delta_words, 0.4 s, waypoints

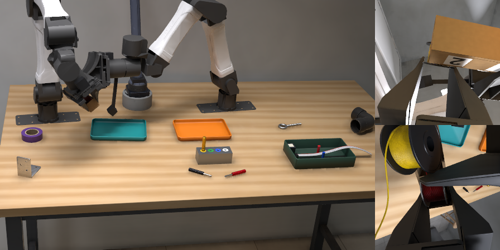R -223 786 1595, 53 84 12, 69 -51 51, 32. L -271 760 1650, -88 -6 -46, 46 -27 -84, 38. Camera 933, 3 46 89, 100 -7 0

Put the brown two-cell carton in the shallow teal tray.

R right 3 up 3 away 3 tipaway 2 ccw 1 tipright 4 close 2 L up 6 near 1 tipnear 2 cw 1 tipleft 3 close 4
